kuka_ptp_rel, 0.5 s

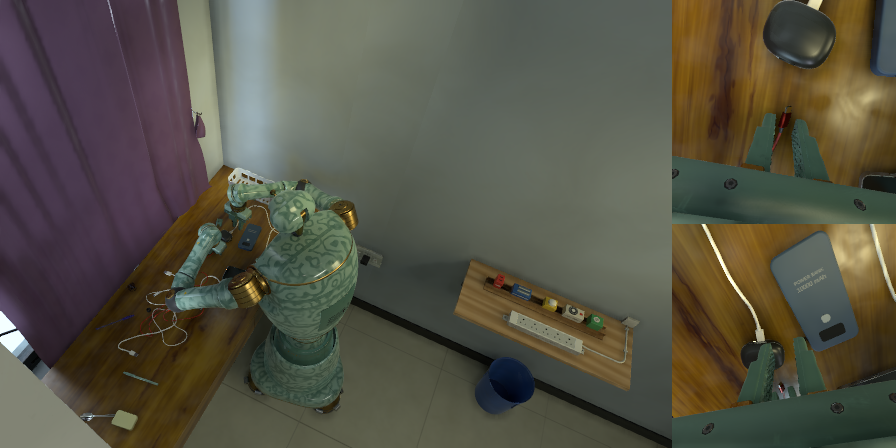R joints 73 16 -67 94 109 -125 9, 492 -31 335, -2 8 -100, -97 -24 0, 22. L joints 59 33 -65 110 82 -102 23, 489 100 278, 22 -20 -96, -94 -29 -15, 19. Torso joints 247. Base. Camera -570 743 2120, 35 -50 -80, -71 -69 12

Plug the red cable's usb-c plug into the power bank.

L: PTP_REL {A1 -0.47, A2 -0.02, A3 -0.05, A4 -0.31, A5 -0.67, A6 0.56, A7 -0.51}
